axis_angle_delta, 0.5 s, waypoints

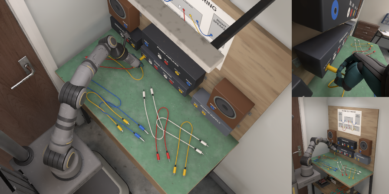R 612 135 115, 50 10 -86, -3 -99 -14, 0, tips 13 30 91, 16 43 92, 6 38 53. Base. Camera 93 -473 1593, 26 28 -92, 73 -68 0

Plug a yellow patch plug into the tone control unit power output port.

position: -0.3 0.0 0.0; rotation: 0.06 1.00 0.00 6.4; thumb: 0.4 1.9 -1.2; index: 0.5 -1.8 -1.5; middle: 0.0 0.0 0.0
base: 0.0 0.0 0.0
